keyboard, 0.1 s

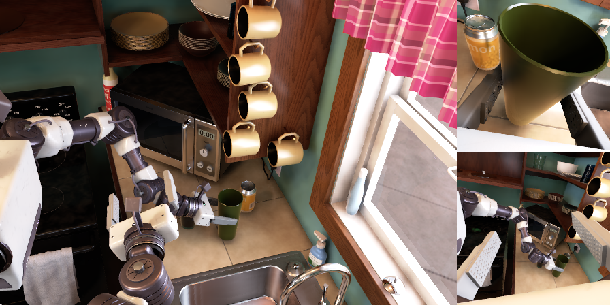R -128 653 666, -18 7 98, 89 -41 19, 104. L 75 1170 1105, 86 42 29, 32 1 -95, 71. Camera 1287, 4 64 77, 100 -6 0

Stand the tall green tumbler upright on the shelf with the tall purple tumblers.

L> a10 r16 w8 x11
